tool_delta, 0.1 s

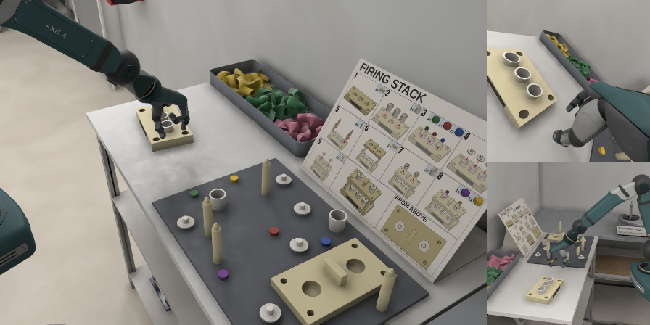R -178 607 981, 0 100 1, 78 0 63, 29, tips 15 16 124, 15 77 126, 7 43 73. Base. Camera 688, 0 59 81, 100 0 0

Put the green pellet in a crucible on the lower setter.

R447483507500500512501t500500500i500501500m500500501 B500500500
